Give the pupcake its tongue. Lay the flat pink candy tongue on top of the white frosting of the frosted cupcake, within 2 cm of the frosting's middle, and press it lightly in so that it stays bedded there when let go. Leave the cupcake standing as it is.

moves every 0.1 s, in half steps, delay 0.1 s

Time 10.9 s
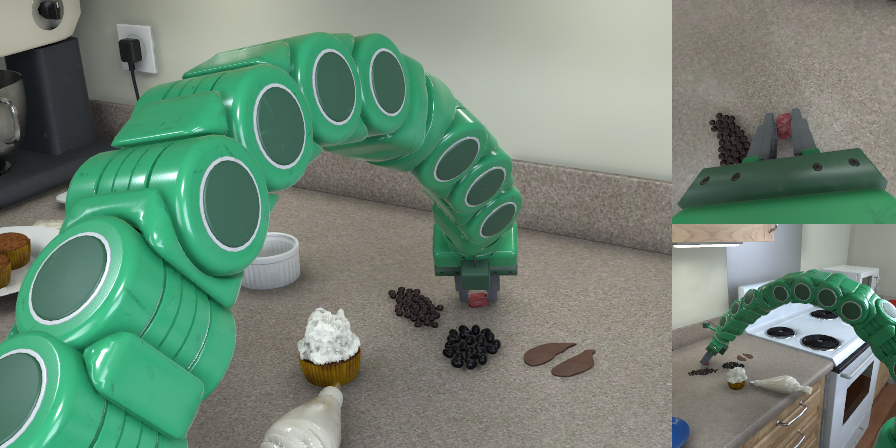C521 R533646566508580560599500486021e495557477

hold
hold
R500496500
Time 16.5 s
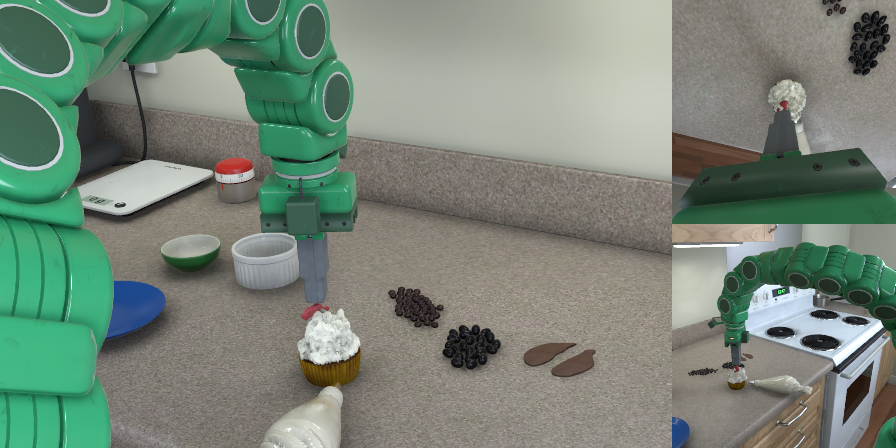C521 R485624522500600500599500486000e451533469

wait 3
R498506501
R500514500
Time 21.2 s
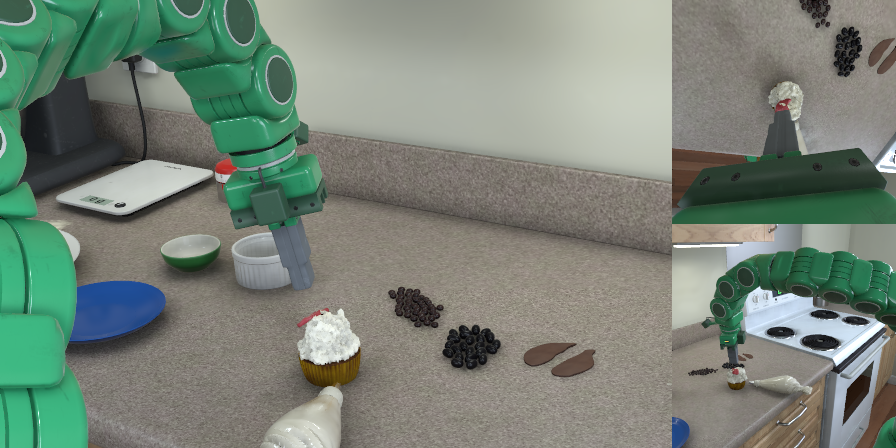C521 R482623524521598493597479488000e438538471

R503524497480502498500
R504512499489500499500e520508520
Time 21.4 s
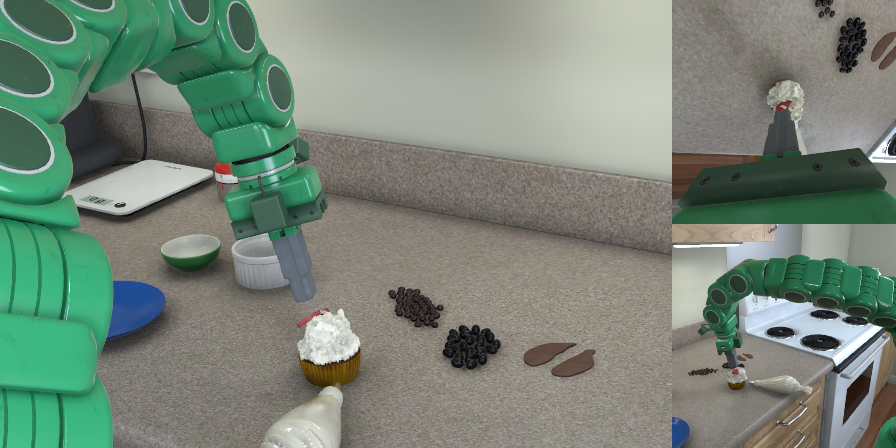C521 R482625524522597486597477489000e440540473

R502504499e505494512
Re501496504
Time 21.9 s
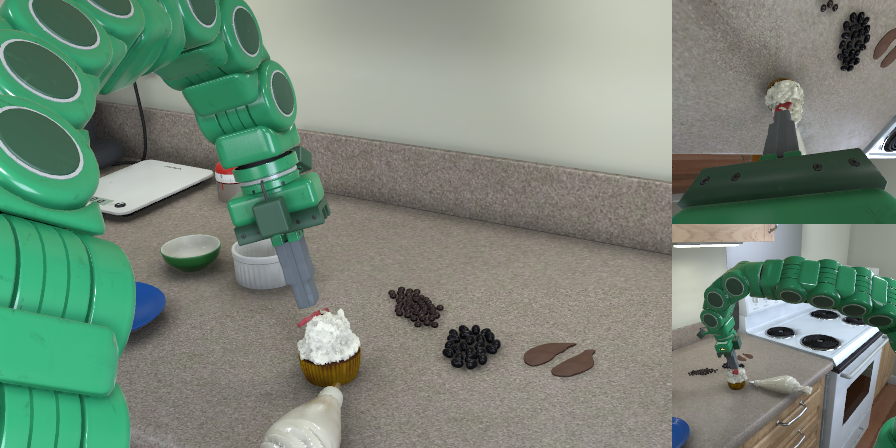C521 R482626524522596483597476490000e443541476

R500508500
R502514499
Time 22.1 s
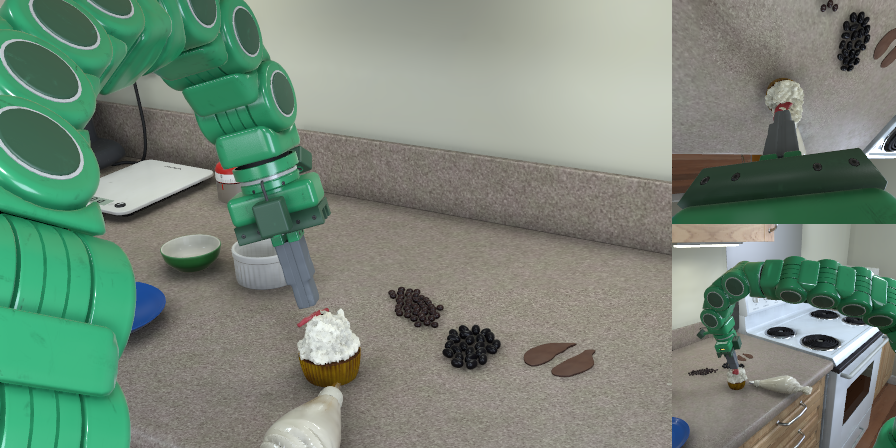C521 R482626524522596483597476490000e443541476

R502514499
R502512499
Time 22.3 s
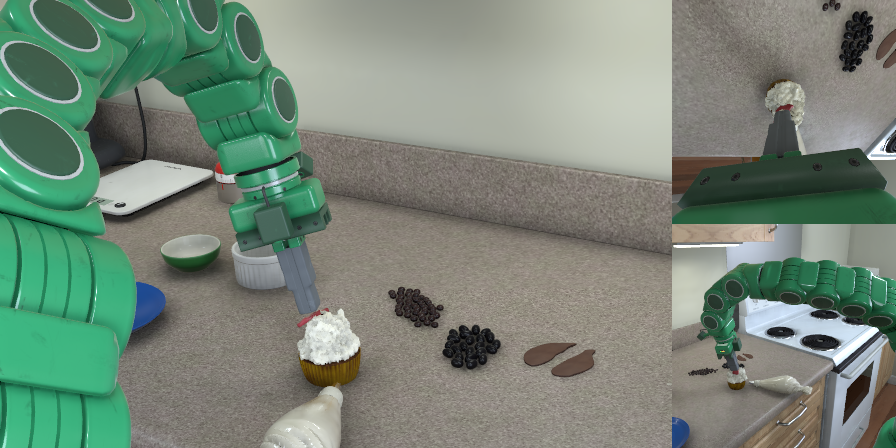C521 R483628524522596483597476490000e443542476

R502510499
R502508499
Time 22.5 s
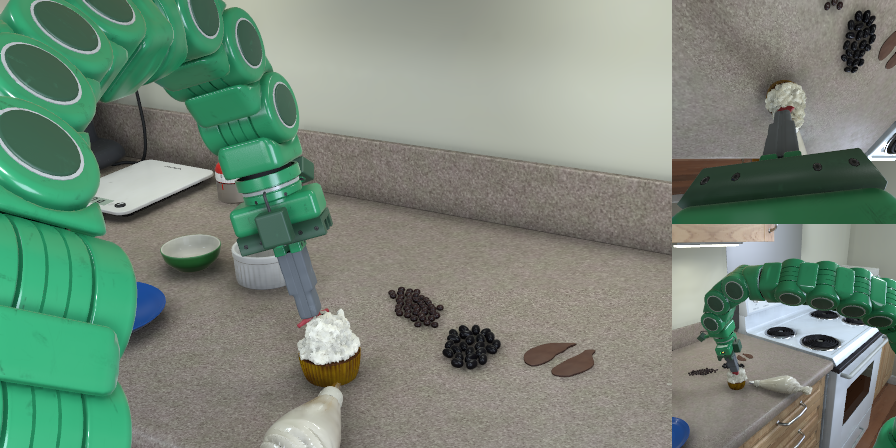C521 R483629524522596483597476490000e443543476

R502510499
R502510499
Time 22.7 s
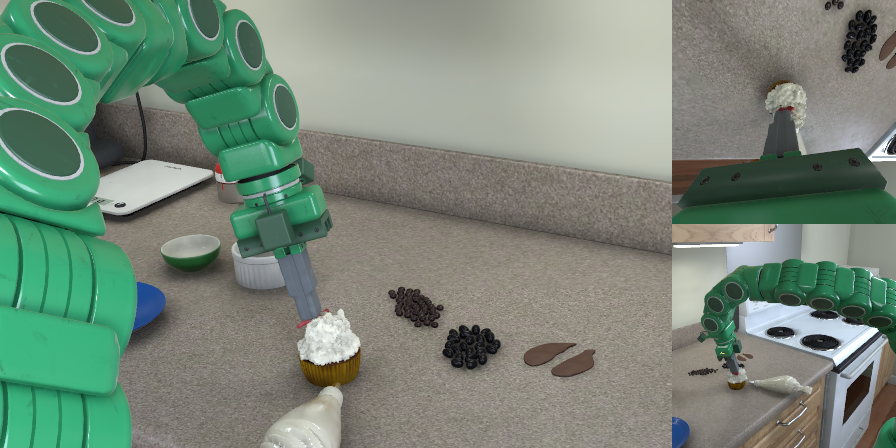C521 R483630524522596483597476490000e443543476

hold
hold
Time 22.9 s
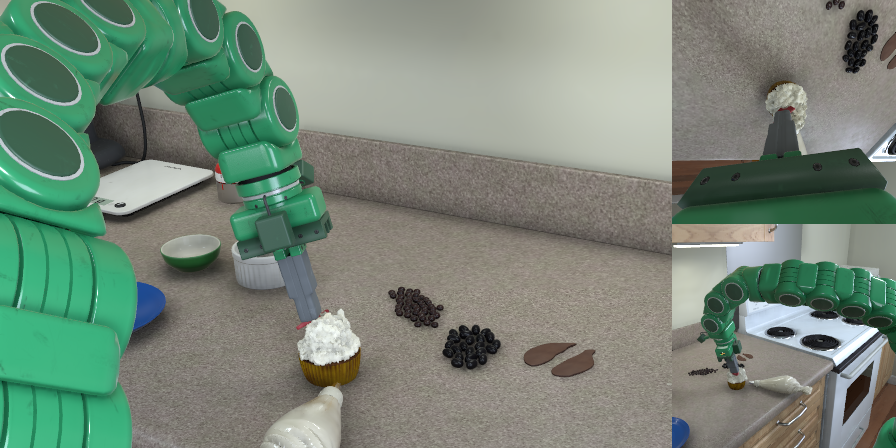C521 R483630524522596483597476490000e442543477

hold
R502498499503500500500
R503488500507500502529
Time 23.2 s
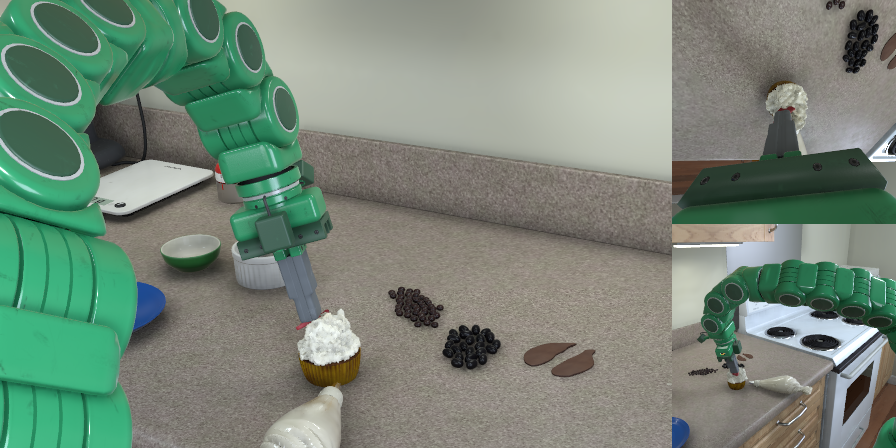C521 R483630524522596483597476490000e442543477

R501476502517500504500
R498466501526498506540
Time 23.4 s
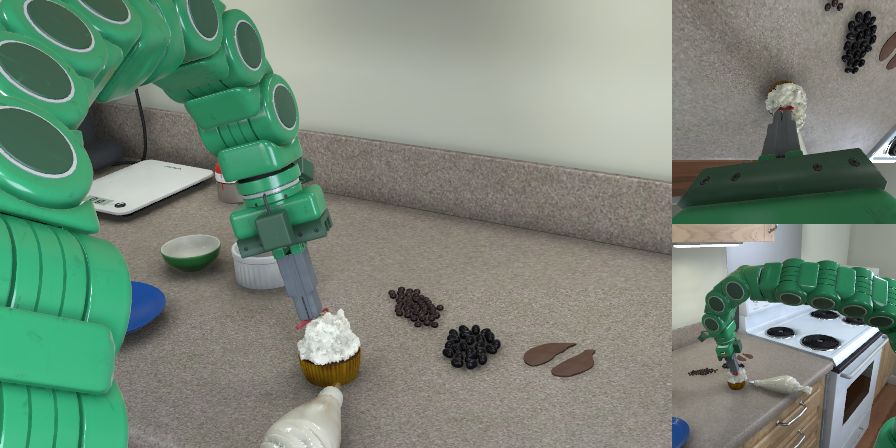C521 R483629524522597485597477490007e442542476

R497456500532498507540
R496452498536498506540
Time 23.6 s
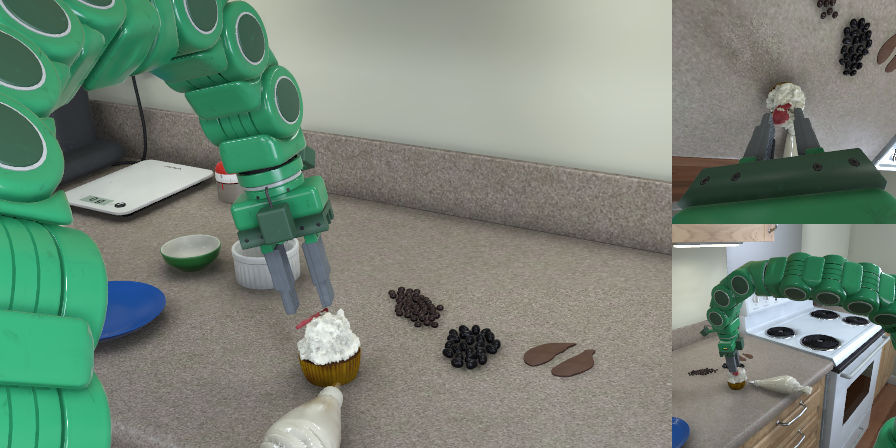C521 R483626524519598495597480488036e439537472

R496452495538498507540
R495452494538498507529
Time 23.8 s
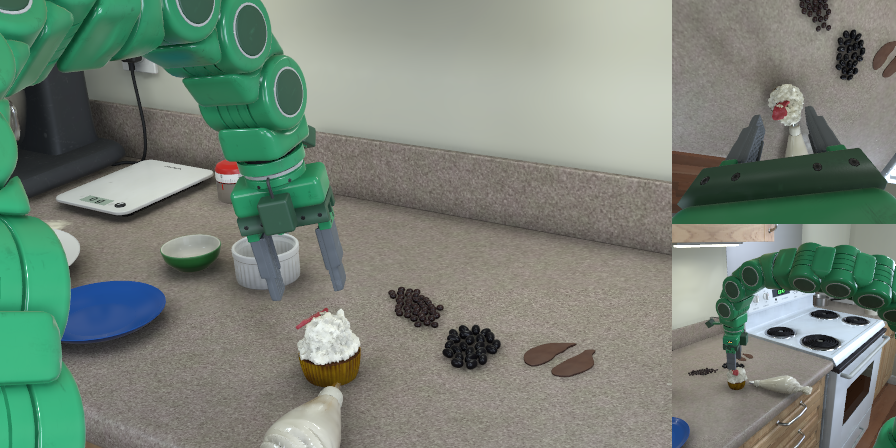C521 R482619524516598512598486486072e435528462

R495456491536498509500
R492454488536496509500
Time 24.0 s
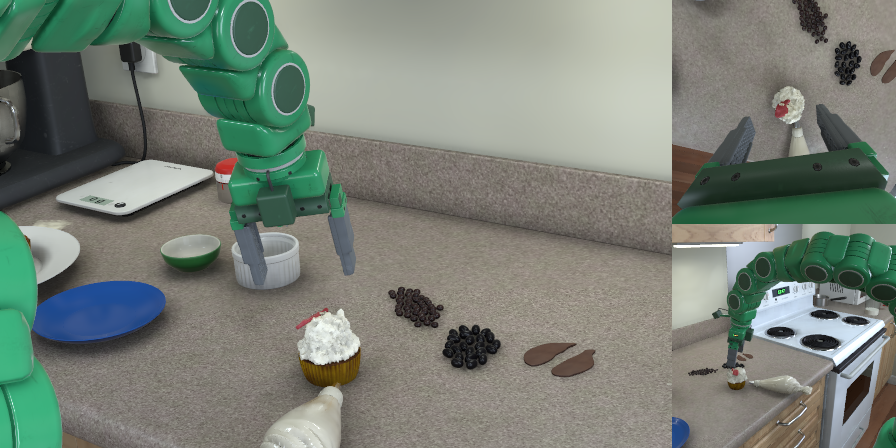C521 R482616523513597523598490485093e435525458

R491460487531496508500
R494470487522498505500
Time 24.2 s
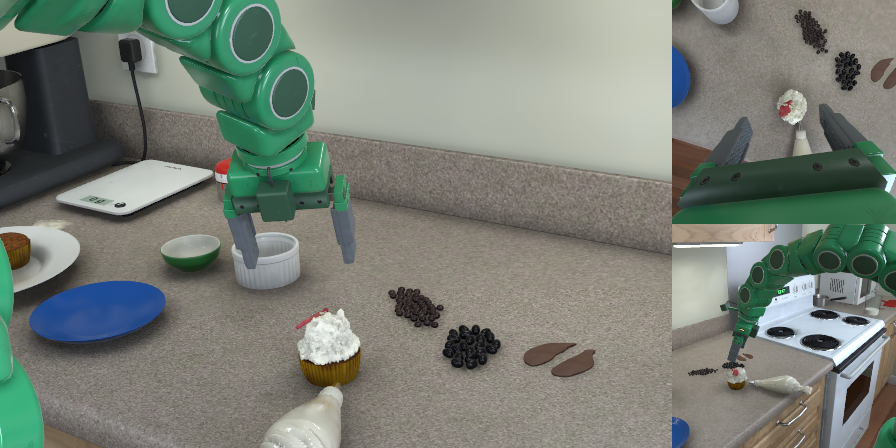C521 R481610522509593537599496486094e437519450

R498478491513500502500
R499490493
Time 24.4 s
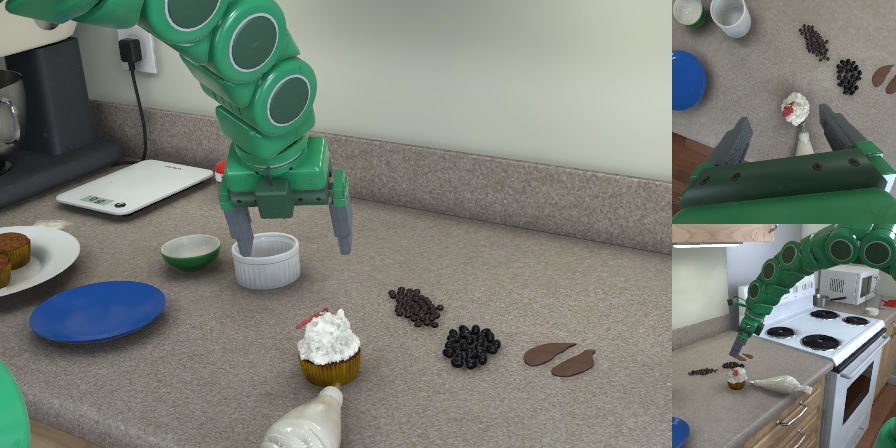C521 R481606520506589546599500486094e441514442

hold
R500498500
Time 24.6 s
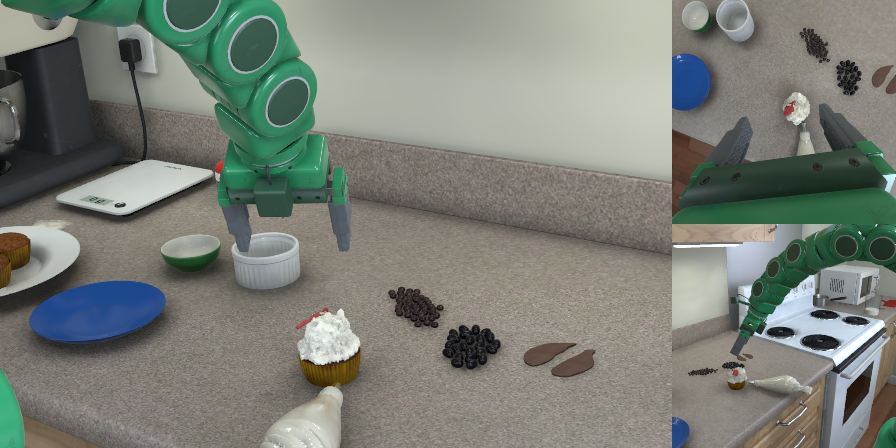C521 R481606520506588546599501486094e441514441

hold
hold
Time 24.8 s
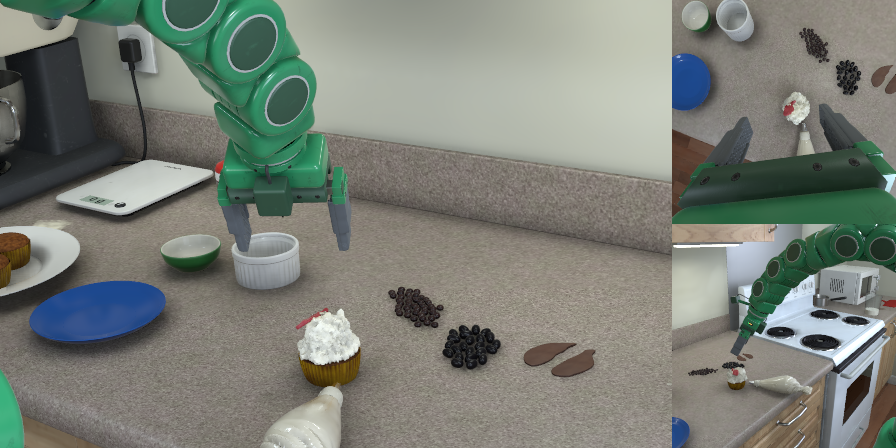C521 R481606520506588546599501486094e440514441

hold
hold
